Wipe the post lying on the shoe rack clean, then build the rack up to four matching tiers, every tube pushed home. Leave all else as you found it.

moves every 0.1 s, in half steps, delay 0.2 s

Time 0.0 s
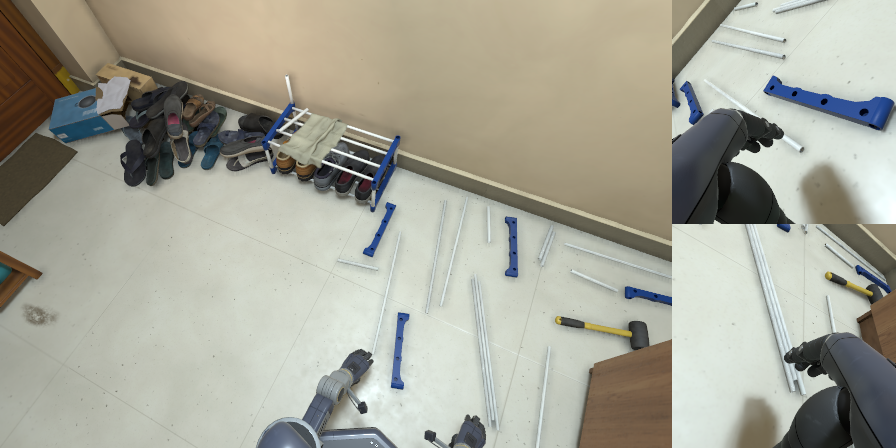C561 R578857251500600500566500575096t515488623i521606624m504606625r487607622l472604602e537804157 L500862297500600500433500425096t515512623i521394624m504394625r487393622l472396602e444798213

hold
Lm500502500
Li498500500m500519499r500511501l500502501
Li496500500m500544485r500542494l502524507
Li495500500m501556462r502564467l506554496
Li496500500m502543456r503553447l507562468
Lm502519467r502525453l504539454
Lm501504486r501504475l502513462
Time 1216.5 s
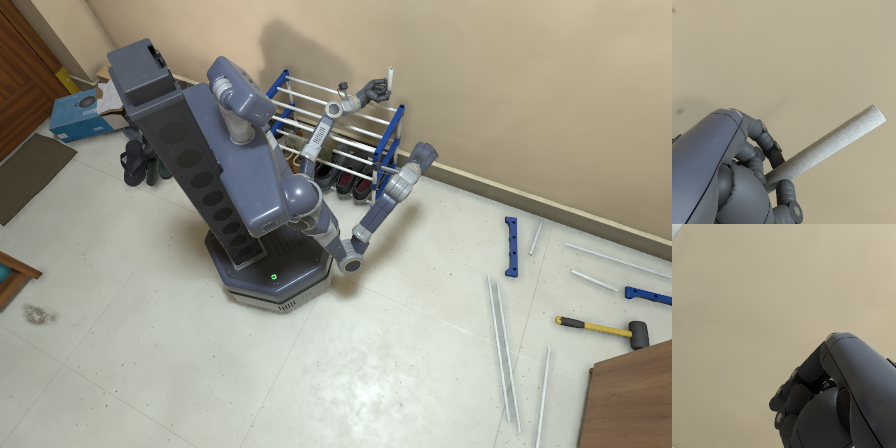C561 R556769465533577555540436565000t521544581i518548625m506543575r490540566l478538559e492804383 L532759530599500487487500401002t519464604i519440606m507455563r490457556l478458551e448786443

B487514554
B490511542
B494508527
B497504512
B499503510
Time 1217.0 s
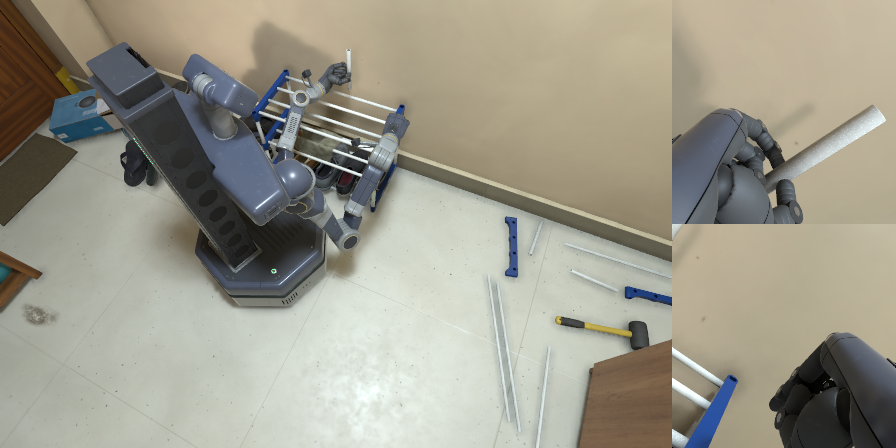C561 R535769495522577560526436572000t521544581i518548625m506543575r490540566l478538559e489804403 L498759554600500507507500400002t519464604i519440606m507455563r490457556l478458551e433786452

B498507521
B496513538
B495518552
B494521561
B493523567
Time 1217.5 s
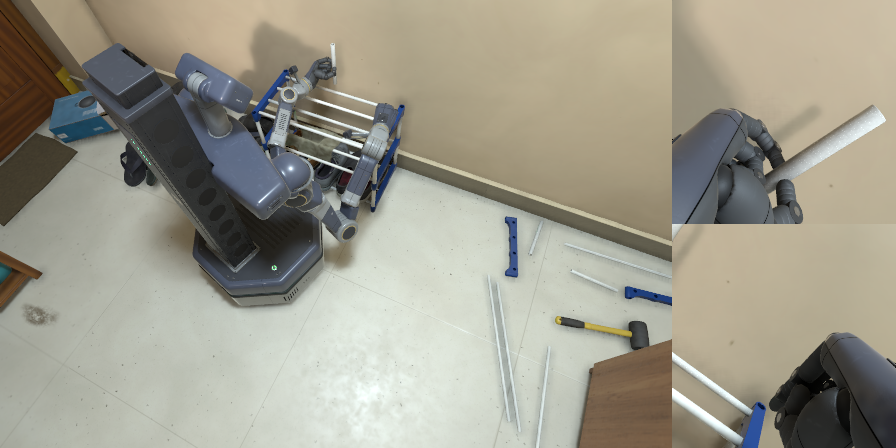C561 R523769509516577562519436574000t521544581i518548625m506543575r490540566l478538559e487804412 L481759565599500517517500401002t519464604i519440606m507455563r490457556l478458551e427786456

B492523568
B492522565
B493520559
B495516549
B497511534
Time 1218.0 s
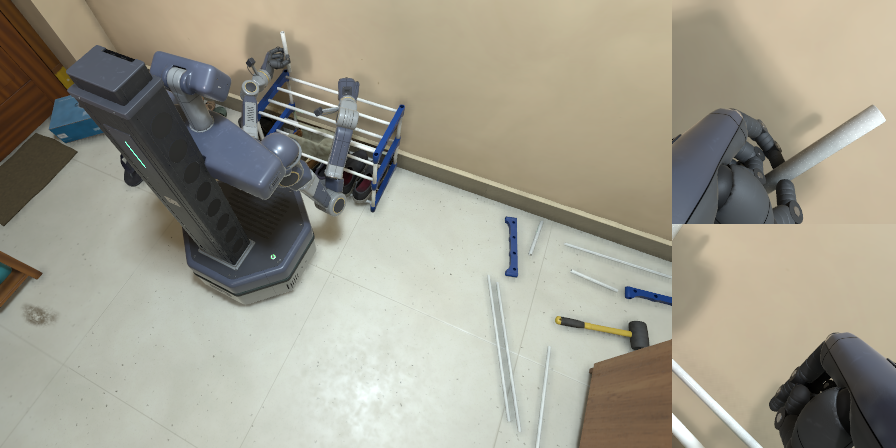C561 R488769542500577564500436577000t521544581i518548625m506543575r490540566l478538559e476804438 L433759585591500540540500409002t519464604i519440606m507455563r490457556l478458551e407786466

B499506518
hold
hold
hold
hold
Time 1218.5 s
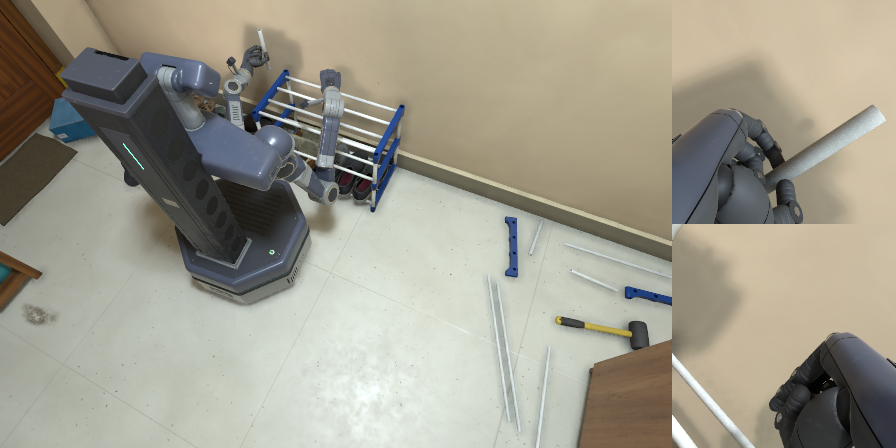C561 R473769551494577564493436577000t521544581i518548625m506543575r490540566l478538559e470804449 L415759589588500548548500412002t519464604i519440606m507455563r490457556l478458551e398786469

hold
R495498506496498498500 L497484500505498496500
R490498517490494497500 L497466500510496493500
R481500532485488496500 L496442498516494488500
R477500543479484496500 L493420498524492482500
R475498549476484495500 L492408499527490479500
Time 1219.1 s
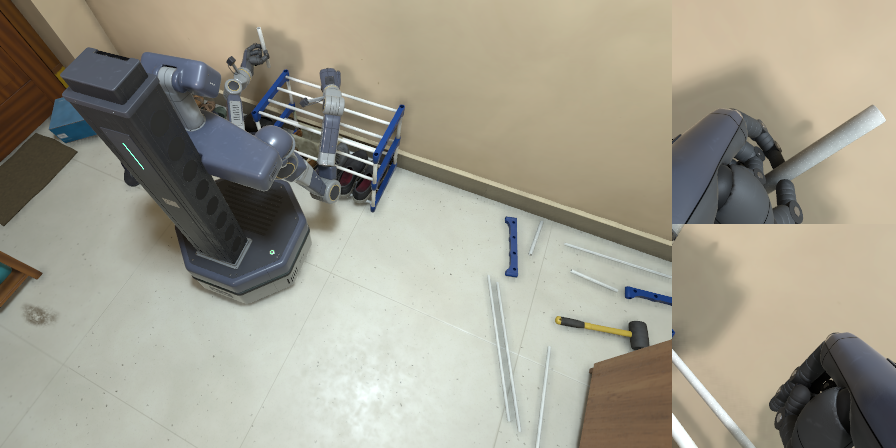C561 R473769552494579561491439579000t521544581i518548625m506543575r490540566l478538559e473802451 L415755589587496549550502413002t519464604i519440606m507455563r490457556l478458551e398786469

R473498551475482494500 L493406500529490478500
R473500551475482494500 L493404500530490477500
R475500547479484496500 L492406499529490478500
R481498534485488496500 L491410492526490475500
R486498521490492497500 L490416487524490472500
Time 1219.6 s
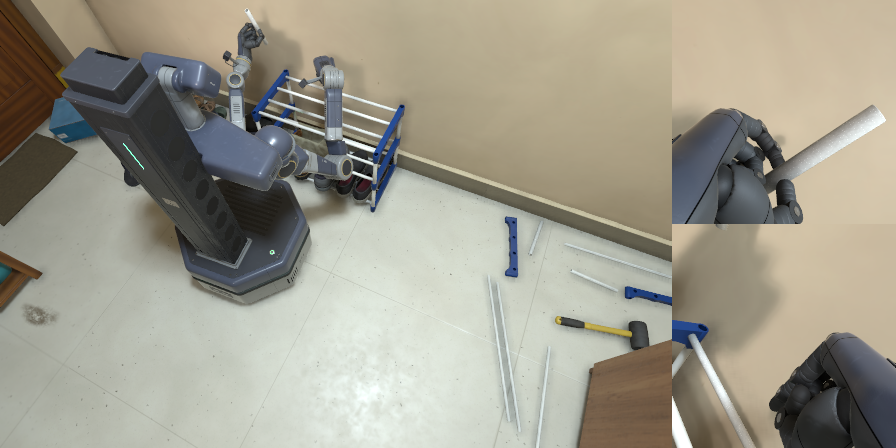C561 R466770565490591540475459588000t521544581i518548625m506543575r490540566l478538559e484788468 L414730589579468552558513420002t519464604i519440606m507455563r490457556l478458551e397788474

R492498509496496498500 L490424483520492470500
L488432481517492467500
L493444480512492466500
L498462484507492467500
L506484488499494468500
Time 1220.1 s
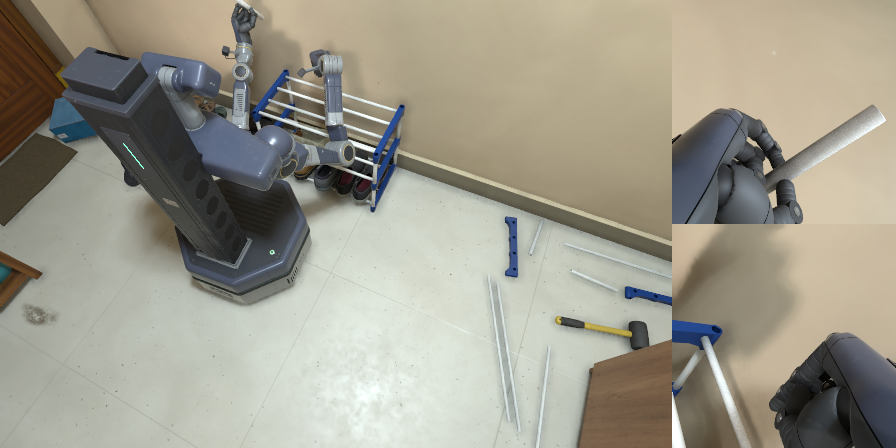C561 R463770570489594531468467589000t521544581i518548625m506543575r490540566l478538559e485781475 L411707586562438549569512428002t519464604i519440606m507455563r490457556l478458551e394790482

L511510494488494471500
L520536500479494476500
L525558503474496482500
L528576507468496491500
L527588509465494497500
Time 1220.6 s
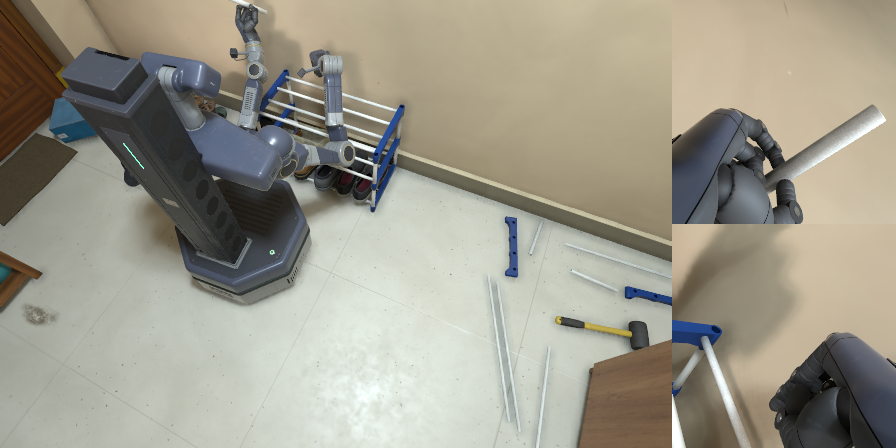C561 R463770570489594531468467589000t521544581i518548625m506543575r490540566l478538559e485781474 L412706584539428557574488434002t519464604i519440606m507455563r490457556l478458551e399785478

L525594506464494502500
L518596501465492507500
L510598497464492509500
L508598497465492514500
L508596497468492514500
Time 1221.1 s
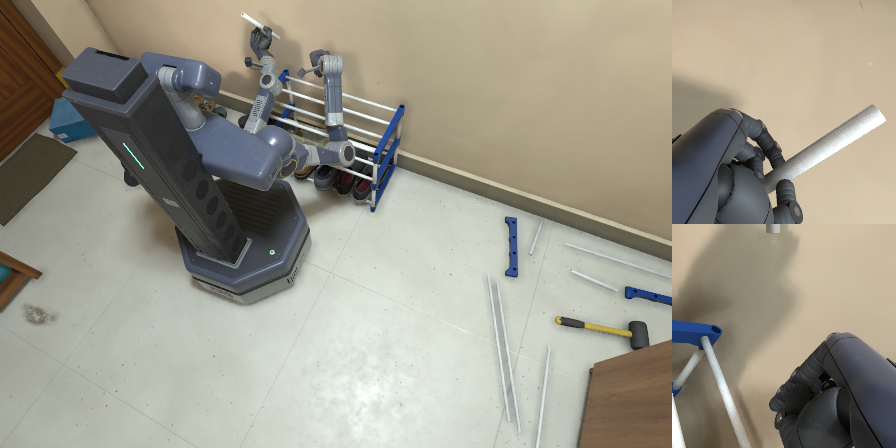C561 R463770570489594531468467589000t521544581i518548625m506543575r490540566l478538559e485781474 L419731586534449579577467446002t519464604i519440606m507455563r490457556l478458551e403780465

L508590501470492513500
L511576514476494508500
L516558528484496505500
L521542541491498504500
L525530549
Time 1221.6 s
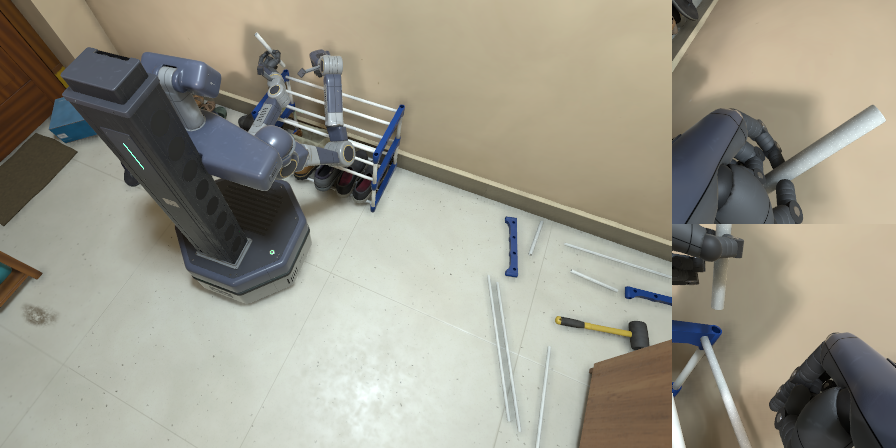C561 R463770570489594531468467589000t521544581i518548625m506543575r490540566l478538559e485781474 L422758587532477592584463461002t519464604i519440606m507455563r490457556l478458551e404777460

L526524551
L523522547
L517516535
L510510523
hold
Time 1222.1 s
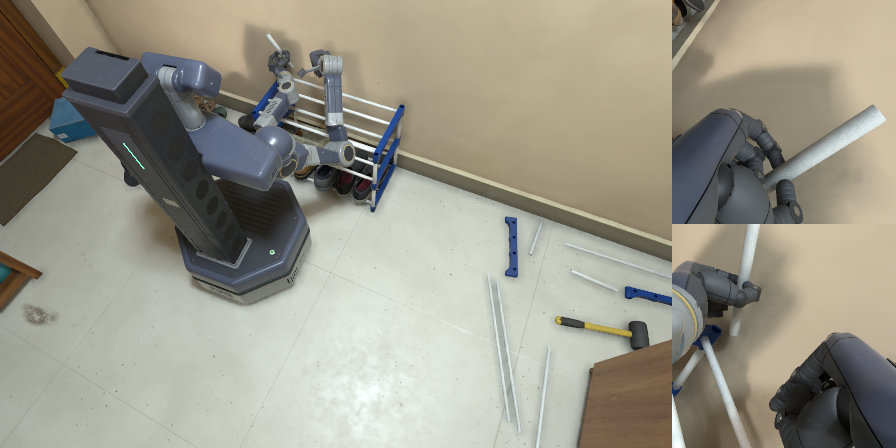C561 R463770570489594531468467589000t521544581i518548625m506543575r490540566l478538559e485781474 L429767600531481593586463464002t519464604i519440606m507455563r490457556l478458551e406776475

L501500502
hold
hold
L497498500
Lt502485492i503516490
L497498500
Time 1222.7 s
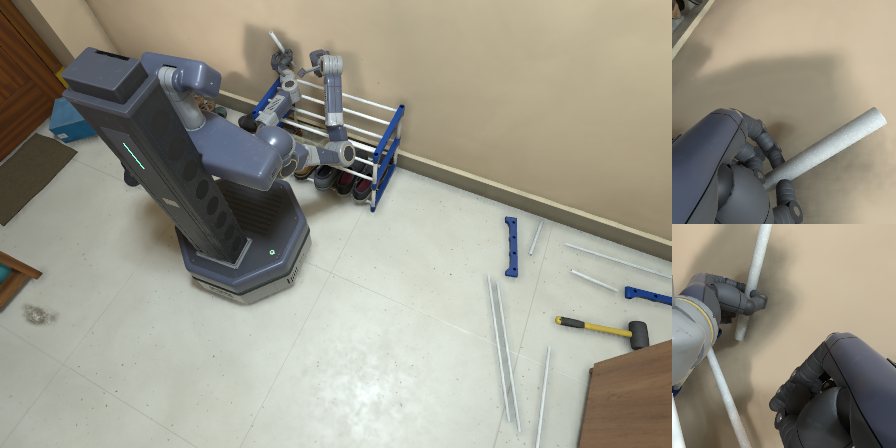C561 R463770570489594531468467589000t521544581i518548625m506543575r490540566l478538559e485781474 L430769603532482593586463463002t518464604i519440606m507455563r490457556l478458551e406776478

hold
L497498500
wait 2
L486500498
L475502497
L464504495
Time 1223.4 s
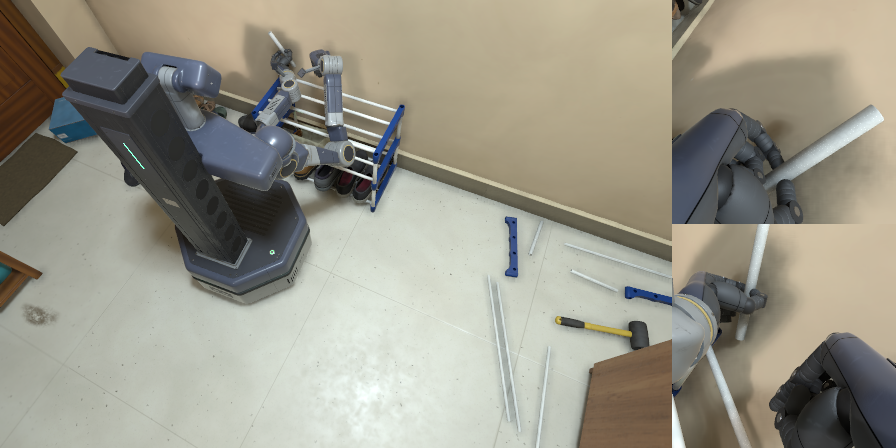C561 R463770570489594531468467589000t521544581i518548625m506543575r490540566l478538559e485781474 L430768604532482593585463463002t519465605i518440606m507455563r490457556l478458551e406776478

L458508494
L466510495
L480510497
hold
hold
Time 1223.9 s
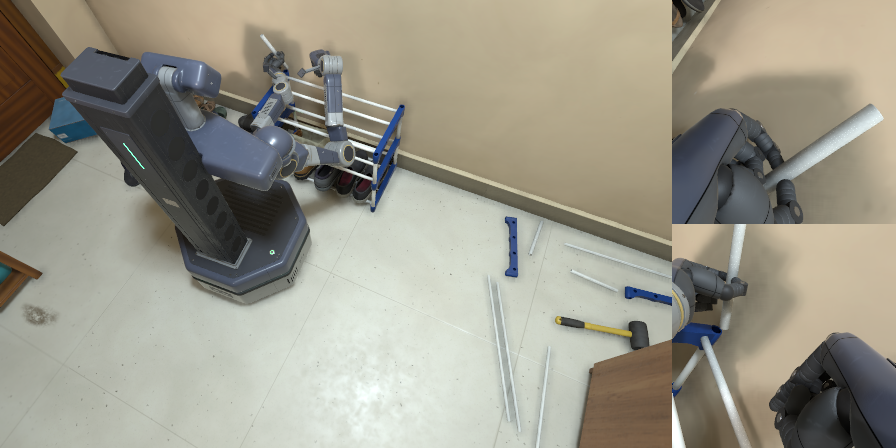C561 R463770570489594531468467589000t521544581i518548625m506543575r490540566l478538559e485781474 L421770603532482593585463463002t519465605i518440606m507455563r490457556l478458551e404779474

hold
L497502500
L496508498
L499510498
L499506498
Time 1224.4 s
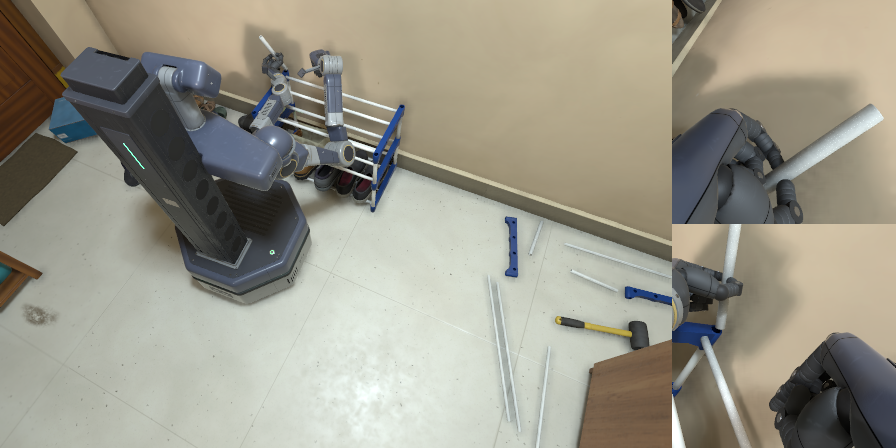C561 R463770570489594531468467589000t521544581i518548625m506543575r490540566l478538559e485781474 L420772602532482593585463463002t519465605i518440606m507455563r490457556l478458551e403780474

L497502500
hold
L497500500
L493500498
L492500499
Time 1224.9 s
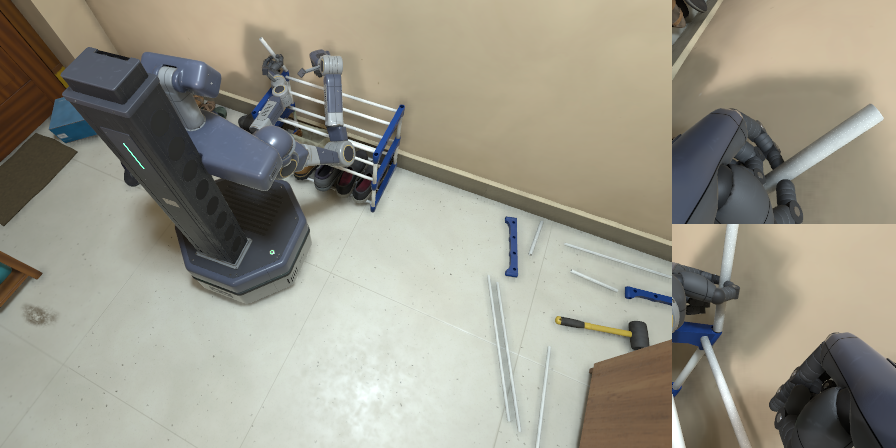C561 R463770570489594531468467589000t521544581i518548625m506543575r490540566l478538559e485781474 L420773602532482593585463463002t519465605i518440606m507455563r490457556l478458551e402781474

L494500499
L503498500498500514500
L516496501498500527500
L521496501498498534500
L523494500498498534500t500485492
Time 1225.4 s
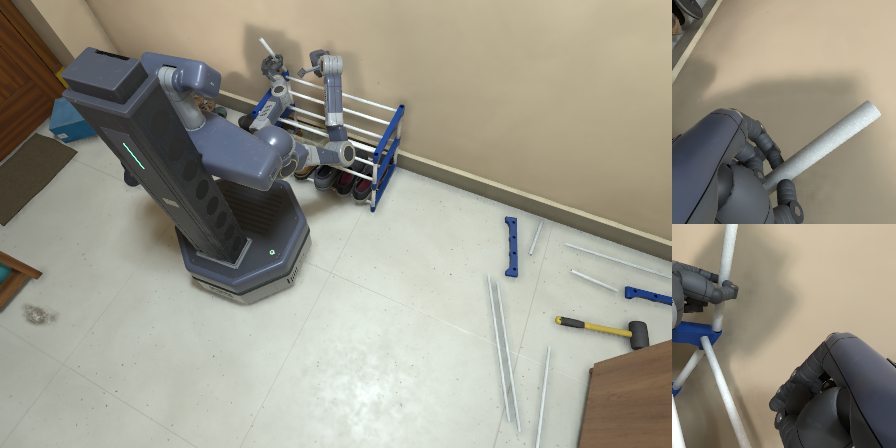C561 R463770570489594531468467589000t521544581i518548625m506543575r490540566l478538559e485781474 L420774602533485593588469464002t519465605i518441606m507455563r490457556l478458551e402781474

L526494501498500534500
L524496502499500531500
L514498502497500520500
L506500501499500508500
L502502499
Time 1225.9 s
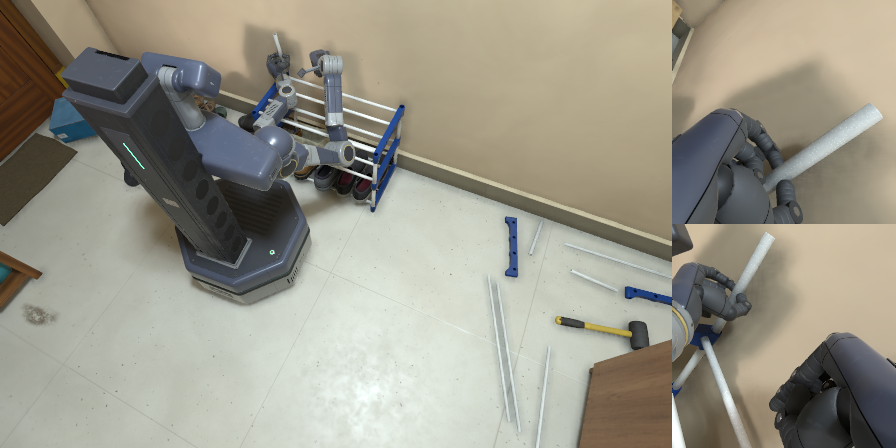C561 R463770570489594531468467589000t521544581i518548625m506543575r490540566l478538559e485781474 L427773603535497594594496465002t518465605i518440606m507455563r490457556l478458551e403780476

L499504498
hold
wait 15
L499500498
L499496498
L497488500499502496500
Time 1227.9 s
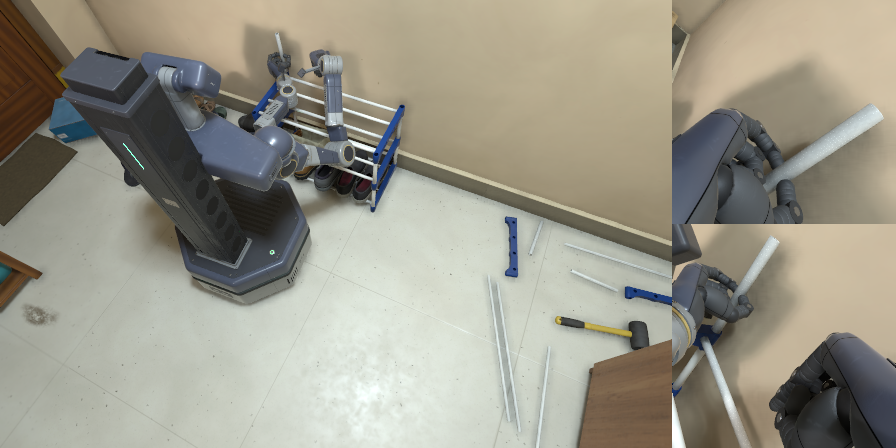C561 R463770570489594531468467589000t521544581i518548625m506543575r490540566l478538559e485781474 L427773603535498594594498465002t519465605i518440606m507455563r490457556l478458551e403780477

L494484499498502491500
L489482498497502482500
L483484498492502473500
L479492496489502468500
L482506496487502467500
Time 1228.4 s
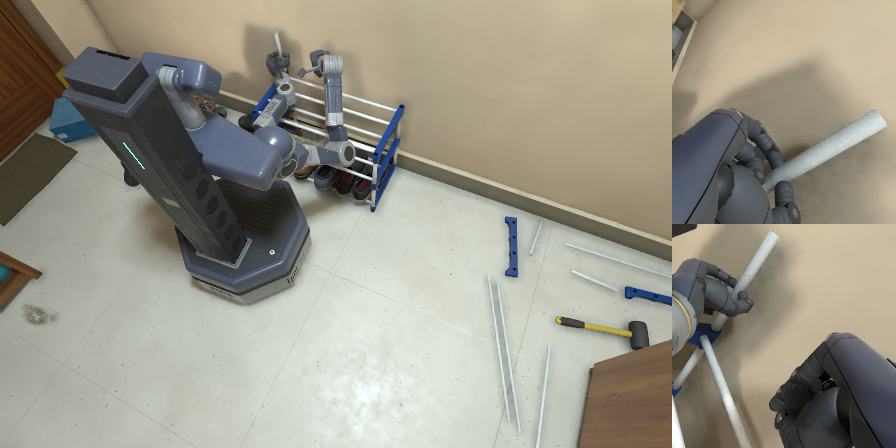C561 R463770570489594531468467589000t521544581i518548625m506543575r490540566l478538559e485781474 L426771603536497593592488464002t517465605i518441606m507455563r490457556l478458551e404778475

L480504497489502466500
L483502498490502467500
L486502498492502476500
L490502497495502486500
L494500499497500492500
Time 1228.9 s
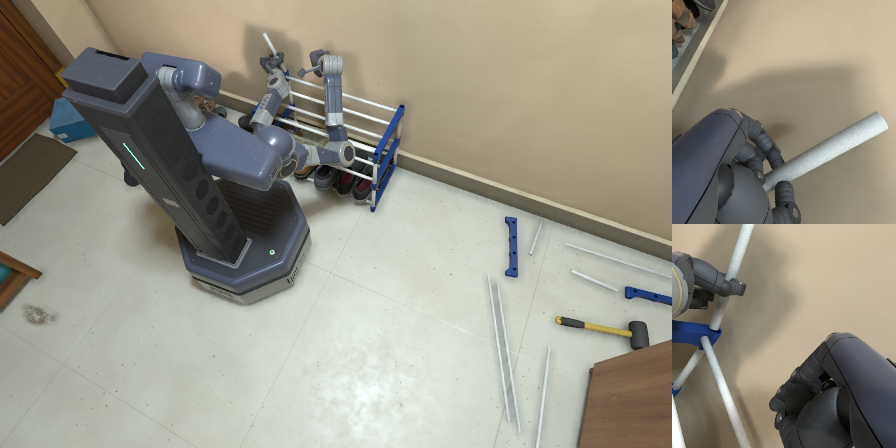C561 R463770570489594531468467589000t521544581i518548625m506543575r490540566l478538559e485781474 L421771602537495593583457465002t517465605i518441606m507455563r490457556l478458551e409770471

L497498500
hold
hold
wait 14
L498498501504498499500
L497496502510496497500
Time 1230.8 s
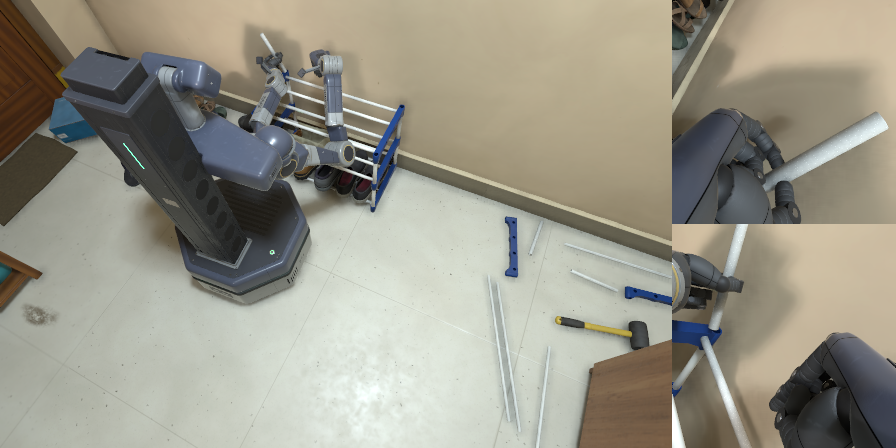C561 R463770570489594531468467589000t521544581i518548625m506543575r490540566l478538559e485781474 L420771602537495593581453465002t517465605i518441606m507455563r490457556l478458551e410767470

L497496502516494495500
L498498501519492496500
L498502501515494496500t503485491i503515491
L498504501507498500500
L500502500503500500500
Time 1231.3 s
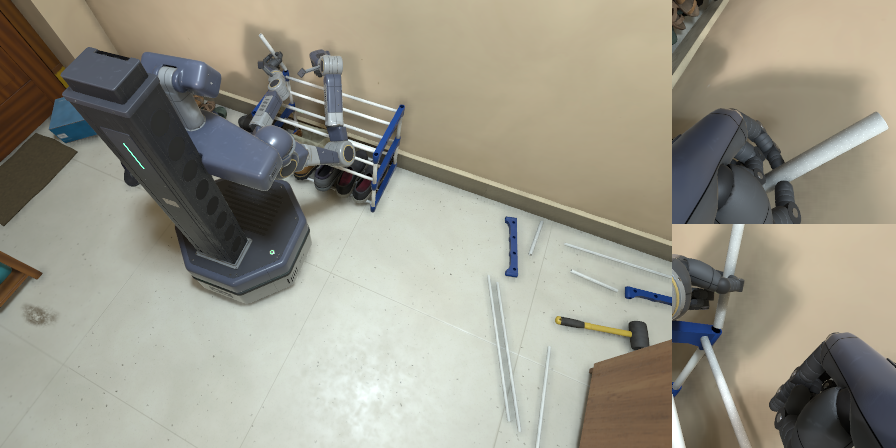C561 R463770570489594531468467589000t521544581i518548625m506543575r490540566l478538559e485781474 L420771603532484593581454464002t517465605i518441606m507455563r490457556l478458551e406776472

hold
hold
L499502496
L501506494
L500508497
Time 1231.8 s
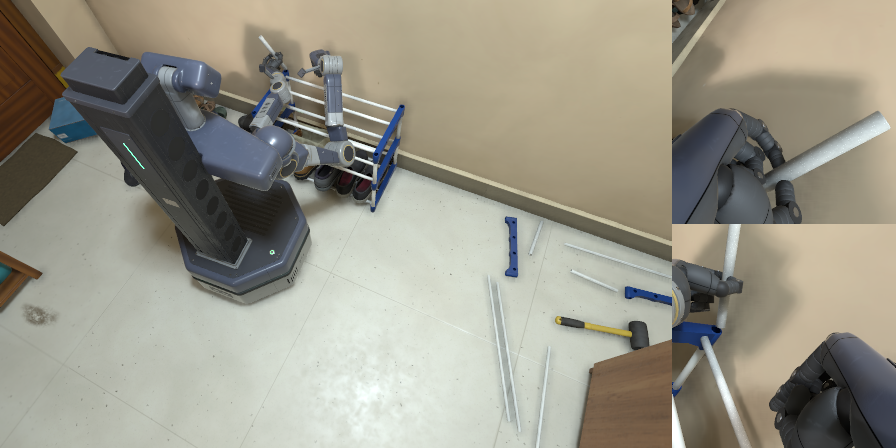C561 R463770570489594531468467589000t521544581i518548625m506543575r490540566l478538559e485781474 L420771603531481593582455463002t518465605i519440606m507455563r490457556l478458551e404778473

L499506498
L499504498
L499502498
L496500498
L492500499
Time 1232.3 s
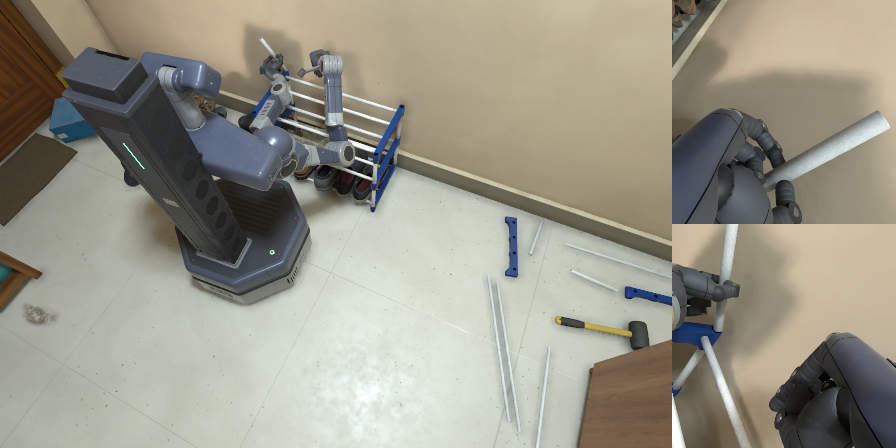C561 R463770570489594531468467589000t521544581i518548625m506543575r490540566l478538559e485781474 L420773602531481593582455463002t518465605i519440606m507455563r490457556l478458551e404779473

L492500499
L494500499
L504498499498500514500
L514496502496500528500
L522494503495500534500
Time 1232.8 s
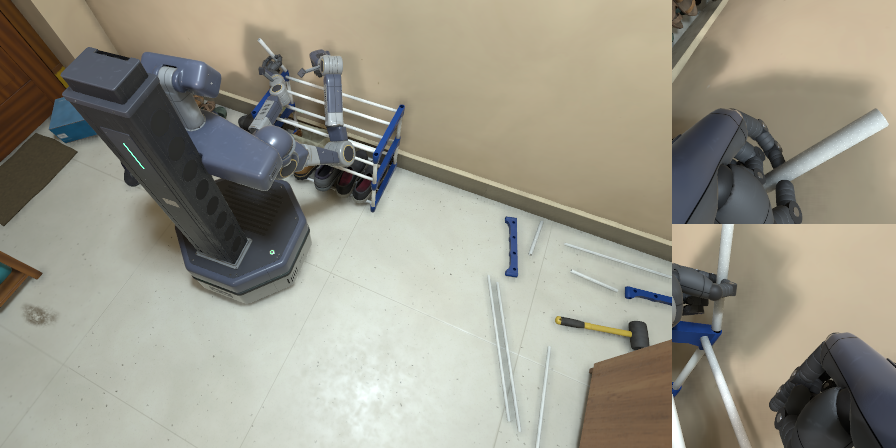C561 R463770570489594531468467589000t521544581i518548625m506543575r490540566l478538559e485781474 L419774602531481593582455463002t518465605i519440606m507455563r490457556l478458551e403780472

L524494505495498534500
L524494505495498534500
L522496503494500532500
L516498501496502521500
L506500501499500508500
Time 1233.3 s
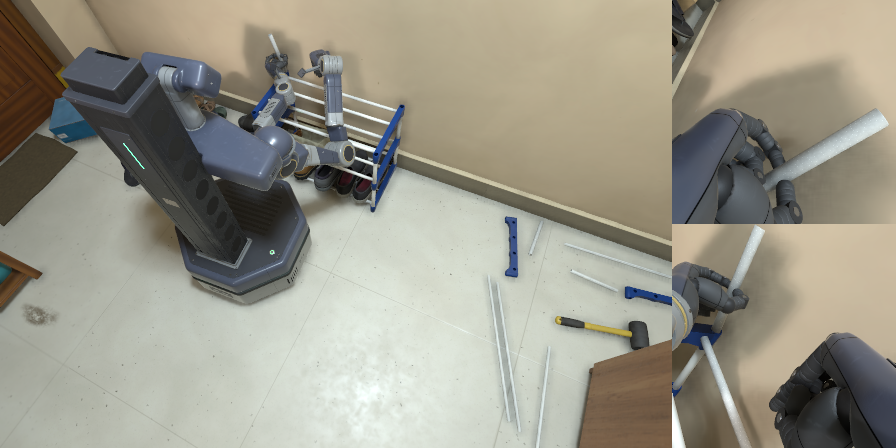C561 R463770570489594531468467589000t521544581i518548625m506543575r490540566l478538559e485781474 L425773603534495594592480466002t518465605i519440606m507455563r490457556l478458551e405777475

L500502500
L500504500
hold
hold
hold
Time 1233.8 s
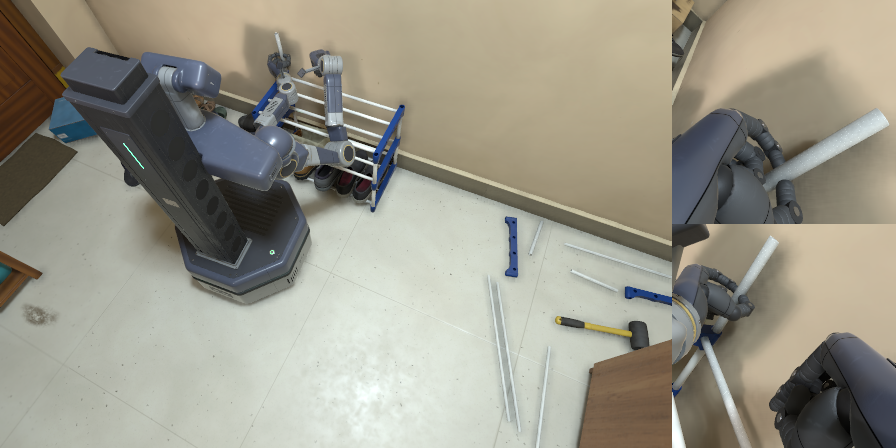C561 R463770570489594531468467589000t521544581i518548625m506543575r490540566l478538559e485781474 L427773603534500594593489466002t518465605i520440606m507455563r490457556l478458551e405777476

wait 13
L500498500
L499494498
L497490500500500497500
L496484498502500493500
L490486497503500488500
L486492498506500481500t503485492
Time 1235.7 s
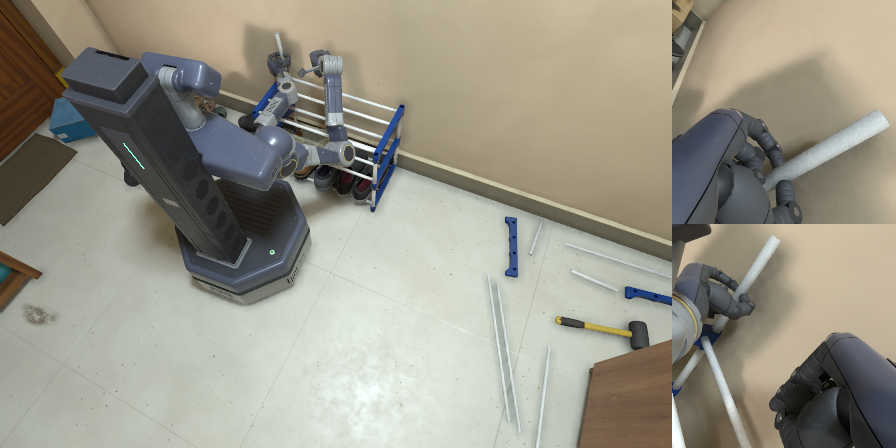C561 R463770570489594531468467589000t521544581i518548625m506543575r490540566l478538559e485781474 L427773603535500594593488466002t518465604i520440606m507455563r490457556l478458551e406776476

L480500497506500475500
L478502497508500471500
L479502496507500470500
L480504497507500472500
L486502498506500478500
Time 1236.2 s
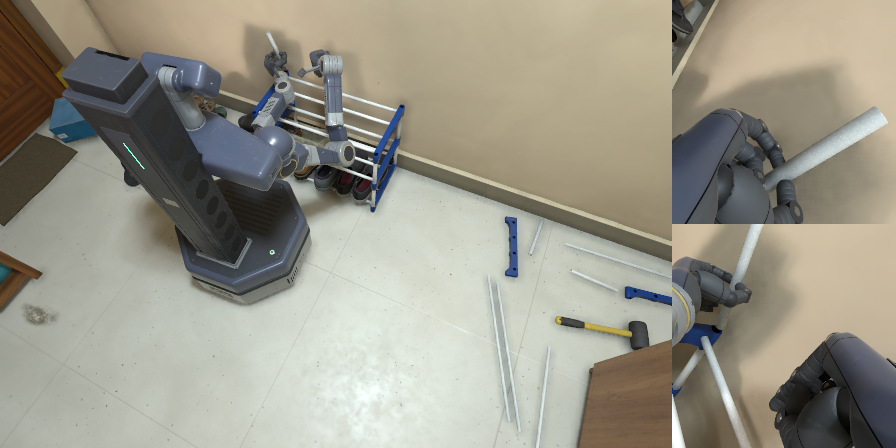C561 R463770570489594531468467589000t521544581i518548625m506543575r490540566l478538559e485781474 L423771603533489594589472465002t519465605i520440606m507455563r490457556l478458551e404778475

L489500498505500486500
L494500499501500494500
L497500500
hold
hold
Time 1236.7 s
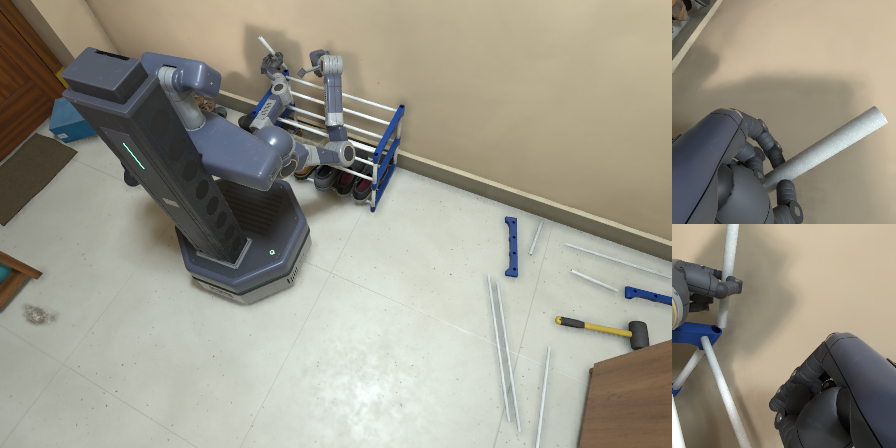C561 R463770570489594531468467589000t521544581i518548625m506543575r490540566l478538559e485781474 L420771602531479593584459463002t519465605i520440606m507455563r490457556l478458551e403780474

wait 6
L499504496
L500508493
L499510496
L499508498
hold
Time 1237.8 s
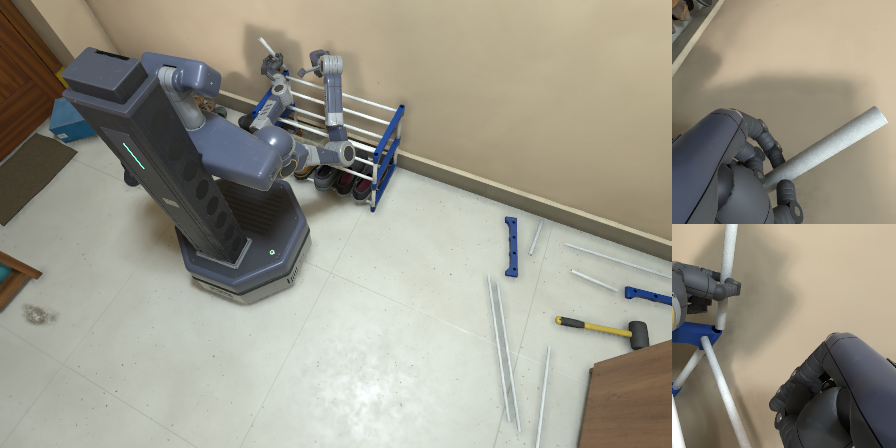C561 R463770570489594531468467589000t521544581i518548625m506543575r490540566l478538559e485781474 L420772602531480593584459463002t519465605i520440606m507455563r490457556l478458551e403781473

hold
L496498498
L493500498
L492502499
L494500499501500502500
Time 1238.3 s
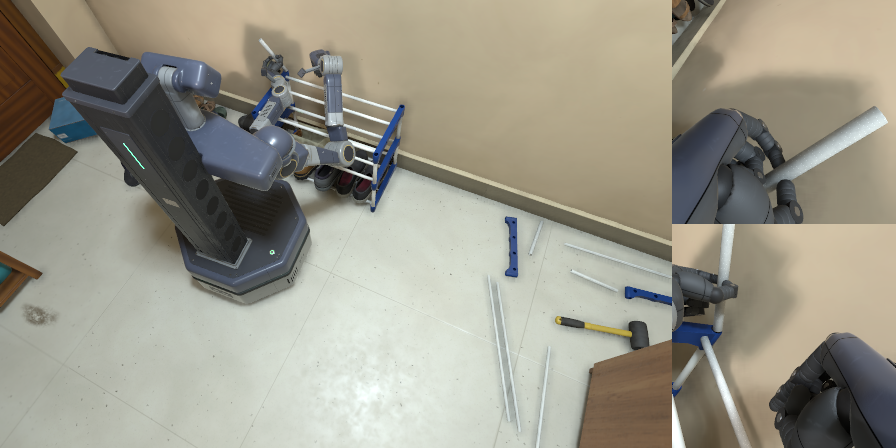C561 R463770570489594531468467589000t521544581i518548625m506543575r490540566l478538559e485781474 L420773601531480593584459463002t519465605i520440606m507455563r490457556l478458551e402781473

L504498499498500514500
L514496502493500528500
L521494504491498534500
L525494506491498534500
L525494506493500533500
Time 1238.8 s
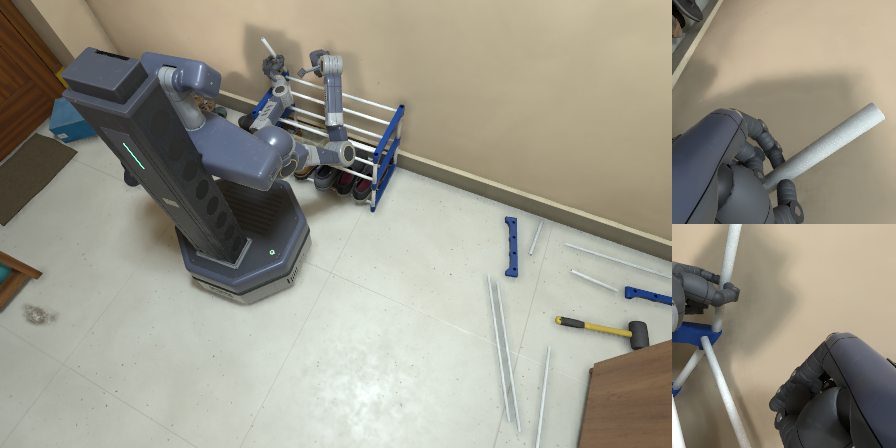C561 R463770570489594531468467589000t521544581i518548625m506543575r490540566l478538559e485781474 L421774602533487594589470465002t519465605i520440606m507455563r490457556l478458551e403781473

L524496505494502532500
L515498504496500521500
L506500501499500508500
L500502500500500503500
L500502500
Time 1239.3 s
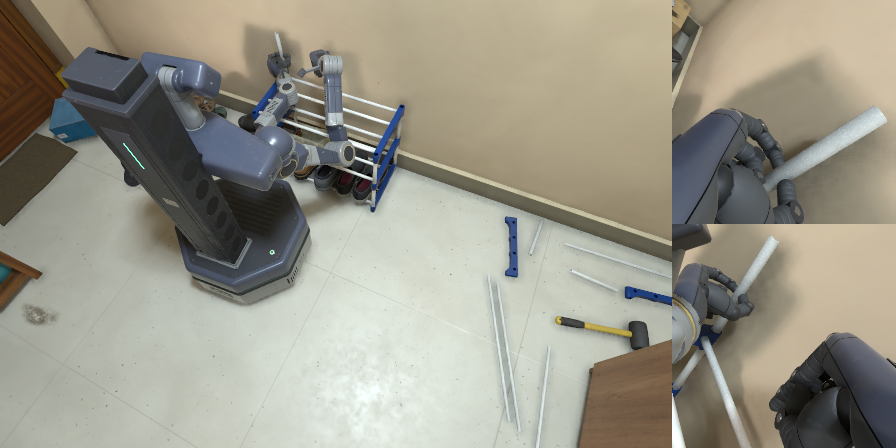C561 R463770570489594531468467589000t521544581i518548625m506543575r490540566l478538559e485781474 L427774603534502594594492466002t519465605i520440606m507455563r490457556l478458551e405777476

hold
hold
L499502498
hold
hold
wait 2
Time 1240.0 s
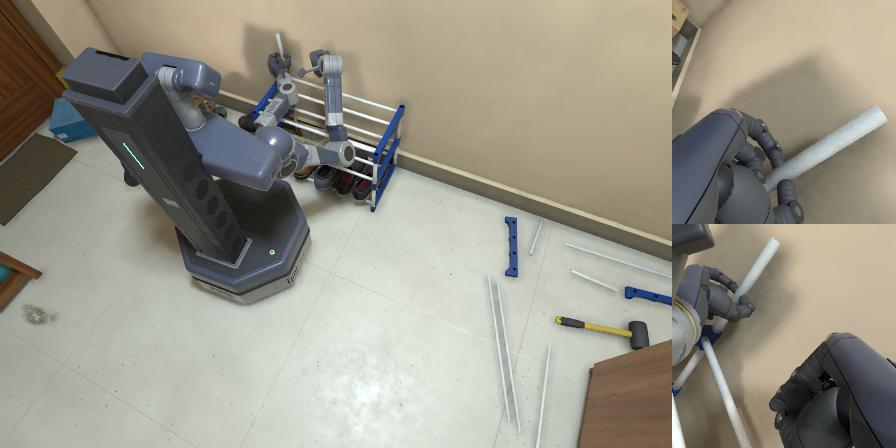C561 R463770570489594531468467589000t521544581i518548625m506543575r490540566l478538559e485781474 L428774603534502594594493466002t519465605i520440606m507455563r490457556l478458551e405777477

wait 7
L497498500
L497494500
L497488500500500497500
L496482498502500493500
L490482497505500486500
L485484496507500480500
L480500497508500474500
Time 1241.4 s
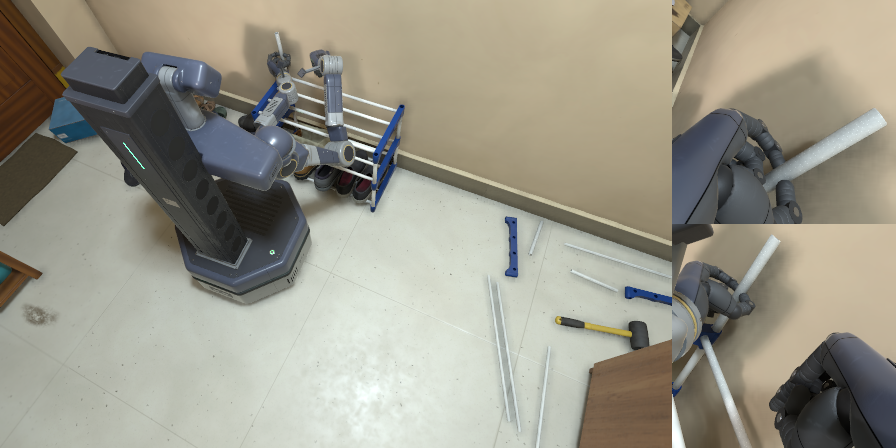C561 R463770570489594531468467589000t521544581i518548625m506543575r490540566l478538559e485781474 L427772603534500594593490466002t519465605i519440606m507455563r490457556l478458551e405776476

L479506499508500471500
L478504497507500470500
L480504497507500472500
L486502498506500478500
L490502497505500486500
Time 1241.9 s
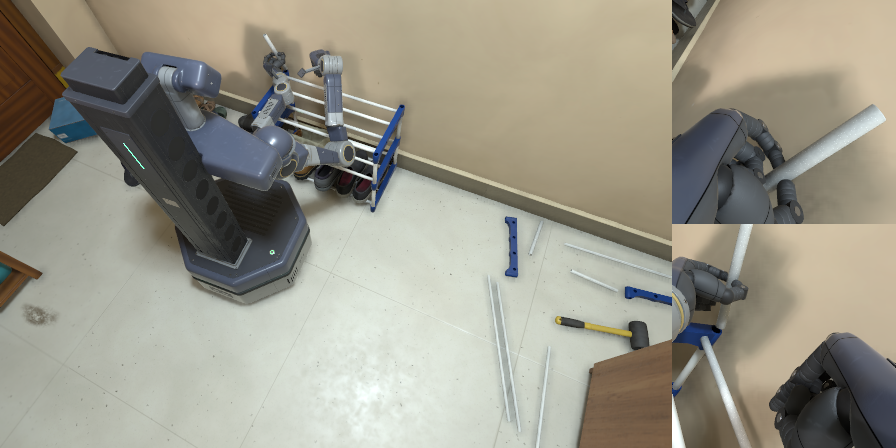C561 R463770570489594531468467589000t521544581i518548625m506543575r490540566l478538559e485781474 L422771603532485593588469464002t519465605i519440606m507455563r490457556l478458551e404779475

L494500499502500493500
hold
hold
L499498498
hold
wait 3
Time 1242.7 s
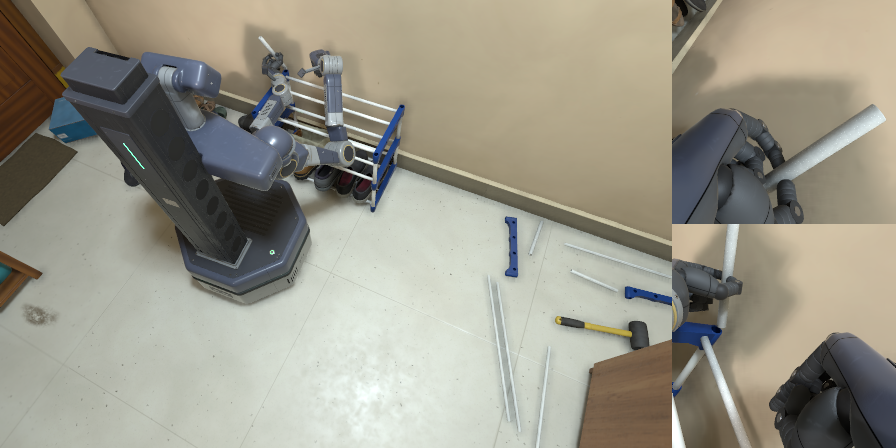C561 R463770570489594531468467589000t521544581i518548625m506543575r490540566l478538559e485781474 L420771602531480593585462464002t519465605i519440606m507455563r490457556l478458551e402781474

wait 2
L499504496
L500508493
L501508494
L499506498
L497504500
hold
L496500498
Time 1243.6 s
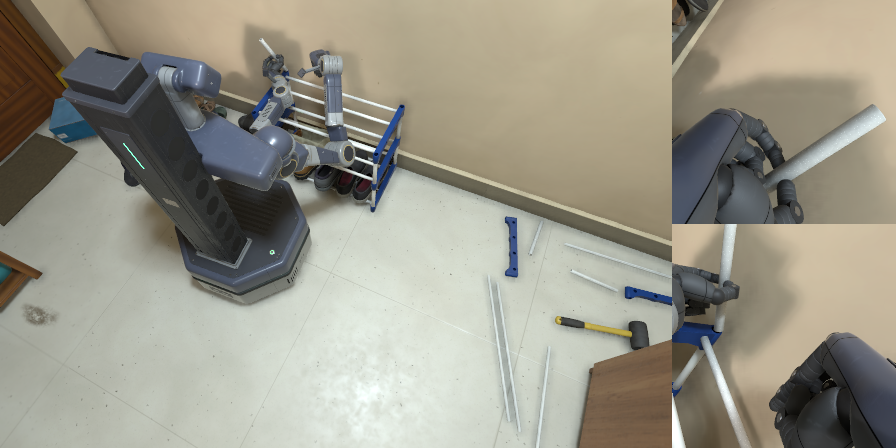C561 R463770570489594531468467589000t521544581i518548625m506543575r490540566l478538559e485781474 L420773601531480593585462463002t519465605i519440606m507455563r490457556l478458551e402782474

L493500498
L493500498
L493500498500500503500
L503498500495500514500
L515496504492500526500
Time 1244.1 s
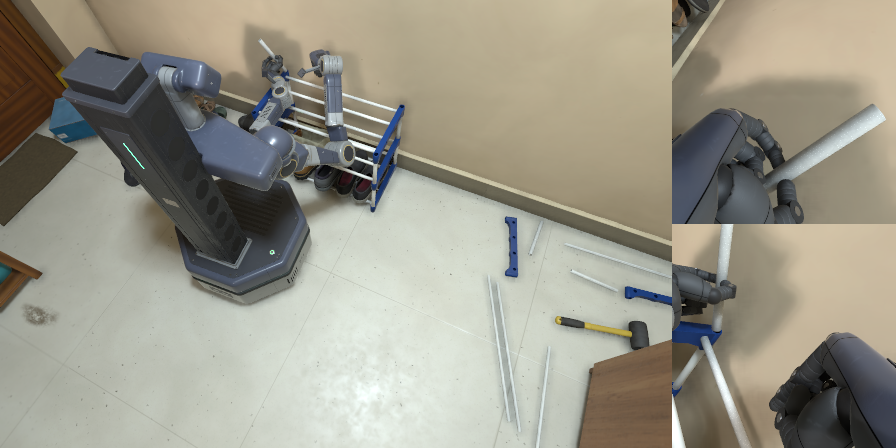C561 R463770570489594531468467589000t521544581i518548625m506543575r490540566l478538559e485781474 L419774601531480593585462464002t519465605i519440606m507455563r490457556l478458551e401783473

L522494506493500533500
L522494506492500536500
L525494506491500534500
L524496505493500530500
L515498504494500519500
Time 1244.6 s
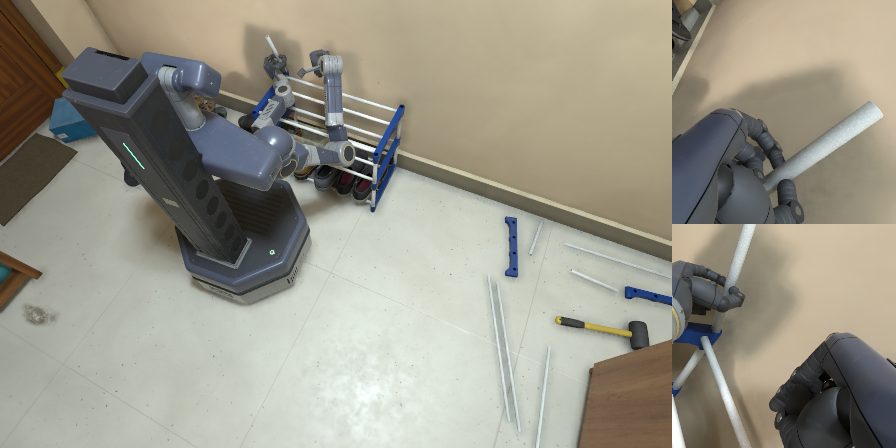C561 R463770570489594531468467589000t521544581i518548625m506543575r490540566l478538559e485781474 L424773602534493594592482465002t520465605i519441606m507455563r490457556l478458551e403780475

L506500501497500510500
L500502500
hold
L500502500
hold
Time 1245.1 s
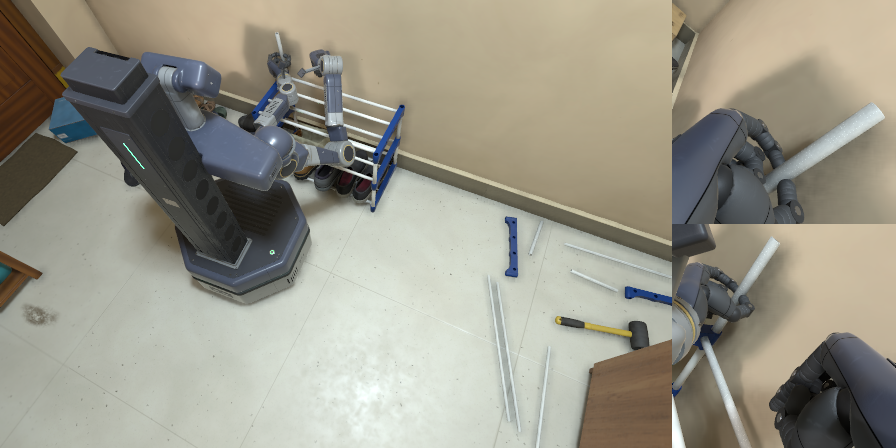C561 R463770570489594531468467589000t521544581i518548625m506543575r490540566l478538559e485781474 L427774603534503594594496466002t520465605i520441606m507455563r490457556l478458551e405777476

L499502498
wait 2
L497498500
L497494500500500497500
L497488500498500494500
L494482499497500490500
L490482497496502481500
L483484498492502473500
